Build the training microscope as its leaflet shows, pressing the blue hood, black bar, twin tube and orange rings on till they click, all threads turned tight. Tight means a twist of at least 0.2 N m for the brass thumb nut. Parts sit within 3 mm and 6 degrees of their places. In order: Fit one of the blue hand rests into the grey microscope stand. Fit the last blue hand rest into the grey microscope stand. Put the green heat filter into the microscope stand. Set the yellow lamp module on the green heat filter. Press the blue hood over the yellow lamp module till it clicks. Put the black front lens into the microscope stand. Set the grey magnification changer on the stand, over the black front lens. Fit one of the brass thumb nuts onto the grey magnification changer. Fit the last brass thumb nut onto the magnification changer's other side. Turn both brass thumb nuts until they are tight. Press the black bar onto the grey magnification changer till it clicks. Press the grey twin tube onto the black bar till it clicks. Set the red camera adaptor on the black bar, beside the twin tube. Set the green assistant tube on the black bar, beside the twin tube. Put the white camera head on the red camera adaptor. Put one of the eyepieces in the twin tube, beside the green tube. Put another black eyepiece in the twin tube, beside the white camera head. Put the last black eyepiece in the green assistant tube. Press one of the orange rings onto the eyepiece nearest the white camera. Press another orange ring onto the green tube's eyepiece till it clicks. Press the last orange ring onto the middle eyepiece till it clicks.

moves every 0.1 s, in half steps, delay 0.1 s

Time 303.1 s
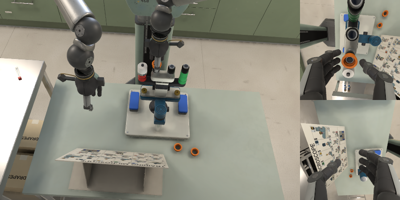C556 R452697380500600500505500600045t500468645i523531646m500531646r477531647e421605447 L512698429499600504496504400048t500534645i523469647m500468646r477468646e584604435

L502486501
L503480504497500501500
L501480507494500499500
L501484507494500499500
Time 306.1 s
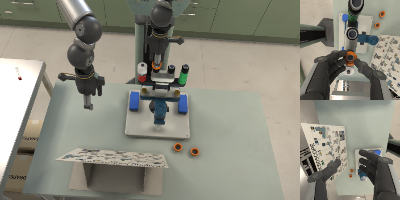C556 R452697380500600500505500600045t500468645i523531646m500531646r477531647e421605447 L512696429499600500496500400018t500519645i523483646m500483645r477483646e584601437

Lt500495498i500502499m500500501r500502499
L503518504t500495499r500502500
L503506504t500499500i500498500m500498502r500498500
L503490504t500501500i500497501
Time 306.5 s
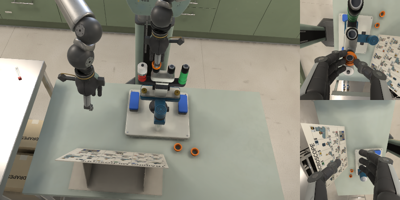C556 R452697380500600500505500600045t500468645i523531646m500531646r477531647e421605447 L512696429499600500496500400018t500518644i523485646m500482644r477484646e584601437

L504466500t500507501i500492501m500494502r500492501
L509444495t500511501i500489501m500491501r500490501
L522446482t500513500i500488500m500489500r500488500
L536466462t500514500i500488500m500488500r500488500
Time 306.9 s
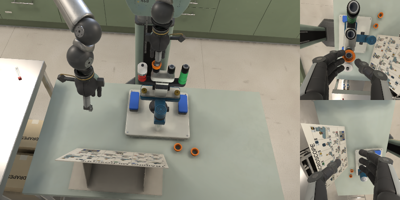C556 R451697380500600500505500600045t500468645i523531646m500531646r477531647e421605447 L514688428500600500495500400032t500525645i523475647m500475647r477475647e587597440

L550498442t500511500i500490500m500491500r500490500
L560526431i500494500m500494500r500494500e529516496
L560546431
L557556437498500499500
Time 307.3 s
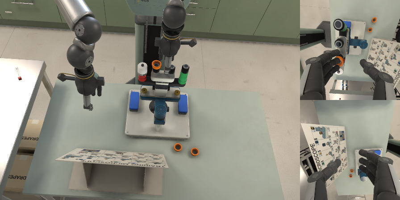C556 R452697380500600500505500600045t500468645i523531646m500531646r477531647e421605447 L525689414499600501495501400053t500536645i523465647m500465647r477465647e594600440

L553562441
L550564444
L549568446
L549570446
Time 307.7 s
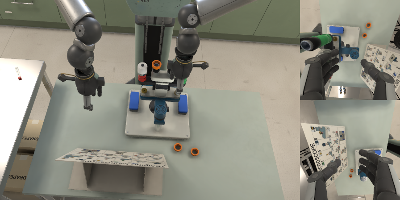C556 R452697380500600500505500600045t500468645i523531646m500531646r477531647e421605447 L536703400500600501495501400055t500537645i523464647m500464647r477464647e598609435

L549574446e503542479
L547574449e499540479
L544576450498500499500e498550477
L541578453e504568473
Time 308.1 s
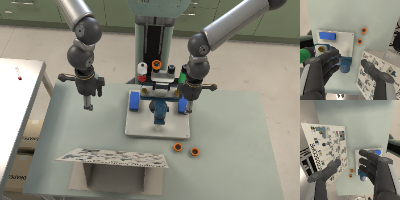C556 R452697380499600500505500600045t500468645i523531646m500531646r477531647e421605447 L546720388500600501495501400055t500537645i523464647m500464647r477464647e599619431

L542582456e502572474
L540582455e502574479
L538584458e493576479
L536584462e491574482
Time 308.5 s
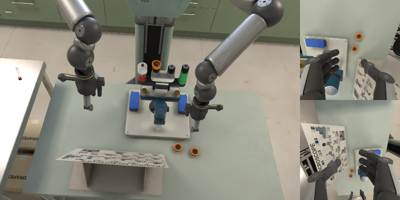C556 R452697380499600500505500600045t500468645i523531646m500531646r477531647e421605447 L555739377500600501496501400055t500537645i523464647m500464647r477464647e599635426

L534586463e486580484
L529590467e478582487
L524594474e470574488
L518590477e468576493
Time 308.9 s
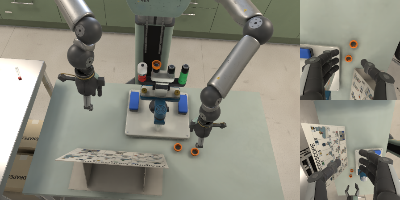C556 R452697380499600500505500600045t500468645i523531646m500531646r477531647e421605447 L562759368500600501496501400055t500537645i523464647m500464647r477464647e595651423

L511578487e472574498
L506564496
L502536501
L500514504
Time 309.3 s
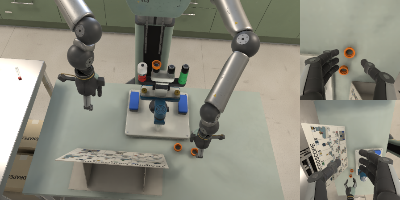C556 R452697380499600500505500600045t500468645i523531646m500531646r477531647e421605447 L564775365500600501496501400055t500537645i523464647m500464647r477464647e591663423

hold
hold
hold
hold
hold
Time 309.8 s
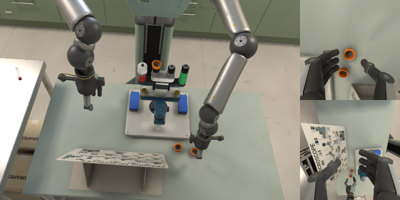C556 R452697380500600500505500600045t500468645i523531646m500531646r477531647e421605447 L564776365500600500496500400055t500537645i523464647m500464647r477464647e591663423

L499496502
hold
hold
hold
L501524503
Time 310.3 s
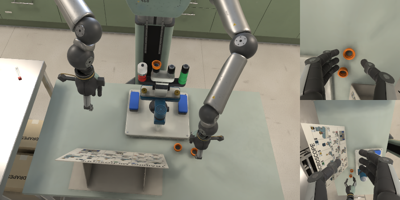C556 R452697380500600500505500600045t500468645i523531646m500531646r477531647e421605447 L564776365500600500496500400055t500537645i523464647m500464647r477464647e591663423

L503546504501500503500
L500546504
L501534503
L500518504
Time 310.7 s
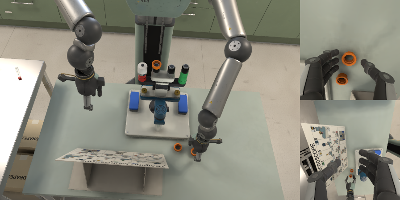C556 R452697379499600500505500600045t500468645i523531646m500531646r477531647e421605447 L564786365499600501496501400055t500537645i523464647m500464647r477464647e587671424

hold
L501498503
Lt500498500i500502500m500502500r500502500
Lt500495500i500505500m500505500r500505500
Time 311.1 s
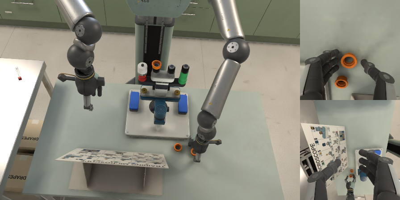C556 R452697380500600500505500600045t500468645i523531646m500531646r477531647e421605447 L564786365498600500496500400055t500537645i523465647m500464647r477464647e587671424

Lt500491500i500509500m500508500r500509500
Lt500489500i500511500m500511500r500511500
Lt500497500i500501500m500501500r500501500
Lt500494498i500503499m500503499r500503499
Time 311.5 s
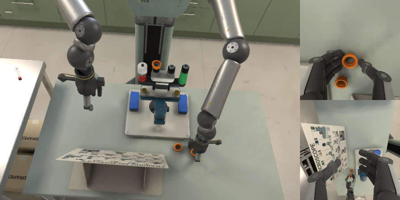C556 R452697380500600500505500600045t500468645i523531646m500531646r477531647e421605447 L564787365499600501496500400039t500529645i523474647m500472647r477473647e587671424

Li500502499m500503499
Lt500494499r500503500
Lt500496500i500502500m500504500r500502500
hold
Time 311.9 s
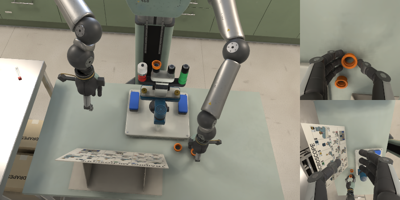C556 R452697380500600500505500600045t500468645i523531646m500531646r477531647e421605447 L564787365499600501496500400037t500526644i523475646m500472647r477475646e587671424

Li500502500m500506499r500501500
L500494504t500496499r500502500
L500470504m500507499
L501442503i500501500
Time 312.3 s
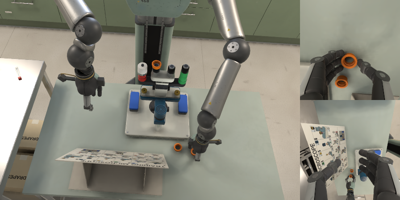C556 R452697380500600500505500600045t500468645i523531646m500531646r477531647e421605447 L564784366499600501496501400036t500526645i523477646m500472647r477477646e588669424

L501416503
L500404509501500498500
L497396512
L495398515
